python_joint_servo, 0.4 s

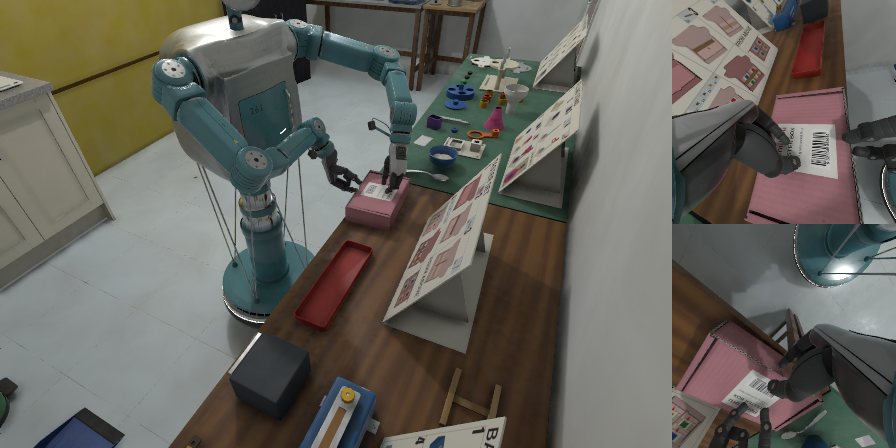R joints 63 5 -96 105 -158 84 95, 422 71 59, 92 22 -33, -36 7 -93, 13, tips 15 27 124, 15 67 125, 7 43 74. L joints 78 36 -89 86 84 -51 12, 511 108 72, -29 -7 -96, -74 65 17, 12, tips 15 -27 124, 15 -65 125, 6 -44 74. Torso joints 330. Base. Camera 1002 -772 772, -47 60 -65, 80 60 -2
right.servo_j([1.097, 0.096, -1.682, 1.832, -2.759, 1.464, 1.663])
right.gripper.move(0.013)
right.move_thumb(0.015, 0.027, 0.124)
right.move_index(0.015, 0.067, 0.125)
right.move_middle(0.007, 0.043, 0.074)
left.servo_j([1.365, 0.633, -1.549, 1.506, 1.473, -0.889, 0.205])
left.gripper.move(0.012)
left.move_thumb(0.015, -0.027, 0.124)
left.move_index(0.015, -0.065, 0.125)
left.move_middle(0.006, -0.044, 0.074)
torso.move(0.330)
base.move(0.000, 0.000, 0.000)

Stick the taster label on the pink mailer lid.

right.servo_j([1.098, 0.095, -1.681, 1.832, -2.758, 1.464, 1.663])
right.move_index(0.015, 0.067, 0.126)
right.move_middle(0.007, 0.044, 0.073)
left.servo_j([1.351, 0.676, -1.569, 1.638, 1.394, -0.883, 0.320])
left.gripper.move(0.013)
left.move_index(0.015, -0.066, 0.125)
